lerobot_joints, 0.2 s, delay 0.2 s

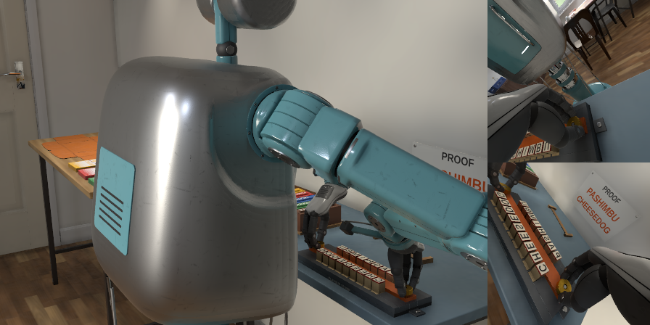R joints 61 53 -91 133 15 -67 71, 397 -142 44, 3 1 -100, 93 36 3, 19, tips 11 29 124, 24 62 125, 7 64 125. L joints 79 33 -93 86 111 -85 -109, 397 148 45, -3 -2 -100, 93 37 -3, 19, tips 21 -29 124, 24 -63 125, 5 -63 125. Torso joints 256. Base. Camera -433 -982 589, 47 85 -24, 87 -49 -3
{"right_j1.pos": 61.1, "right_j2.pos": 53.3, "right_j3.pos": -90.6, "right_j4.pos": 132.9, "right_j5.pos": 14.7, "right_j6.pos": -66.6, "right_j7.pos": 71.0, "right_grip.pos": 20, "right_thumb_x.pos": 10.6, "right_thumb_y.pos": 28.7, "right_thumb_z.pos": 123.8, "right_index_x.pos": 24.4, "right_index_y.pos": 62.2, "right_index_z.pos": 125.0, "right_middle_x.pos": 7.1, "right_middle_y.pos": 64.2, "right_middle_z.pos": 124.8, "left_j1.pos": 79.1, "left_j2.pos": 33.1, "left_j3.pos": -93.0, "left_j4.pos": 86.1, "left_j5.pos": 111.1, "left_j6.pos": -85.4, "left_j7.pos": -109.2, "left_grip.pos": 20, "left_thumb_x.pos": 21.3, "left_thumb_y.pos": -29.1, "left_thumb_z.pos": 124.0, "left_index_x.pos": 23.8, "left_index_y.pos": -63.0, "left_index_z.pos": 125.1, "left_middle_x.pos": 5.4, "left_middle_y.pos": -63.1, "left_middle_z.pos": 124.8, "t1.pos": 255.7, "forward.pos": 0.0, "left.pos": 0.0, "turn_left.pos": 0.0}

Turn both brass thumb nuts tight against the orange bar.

{"right_j1.pos": 59.6, "right_j2.pos": 52.4, "right_j3.pos": -89.4, "right_j4.pos": 133.2, "right_j5.pos": 13.5, "right_j6.pos": -69.5, "right_j7.pos": 73.1, "right_grip.pos": 5, "right_thumb_x.pos": 27.5, "right_thumb_y.pos": 69.7, "right_thumb_z.pos": 102.8, "right_index_x.pos": 20.3, "right_index_y.pos": 41.5, "right_index_z.pos": 116.2, "right_middle_x.pos": 5.2, "right_middle_y.pos": 44.3, "right_middle_z.pos": 114.9, "left_j1.pos": 79.1, "left_j2.pos": 33.1, "left_j3.pos": -93.0, "left_j4.pos": 86.2, "left_j5.pos": 111.1, "left_j6.pos": -85.4, "left_j7.pos": -109.2, "left_grip.pos": 24, "left_thumb_x.pos": 21.5, "left_thumb_y.pos": -27.8, "left_thumb_z.pos": 124.1, "left_index_x.pos": 22.4, "left_index_y.pos": -66.1, "left_index_z.pos": 125.4, "left_middle_x.pos": 5.2, "left_middle_y.pos": -64.6, "left_middle_z.pos": 124.9, "t1.pos": 255.7, "forward.pos": 0.0, "left.pos": 0.2, "turn_left.pos": 0.0}
